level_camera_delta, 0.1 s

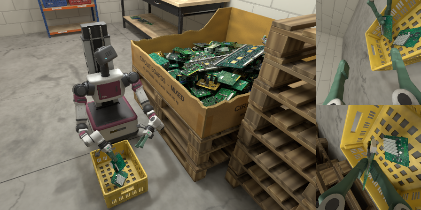R -296 1197 992, 57 76 -33, -55 65 52, 4. L -127 1109 1040, -52 44 -73, -34 68 65, 100. Camera 1418, 0 59 81, 100 0 0

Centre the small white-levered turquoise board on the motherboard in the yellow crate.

R498542500490490506496 L500500500500500500500
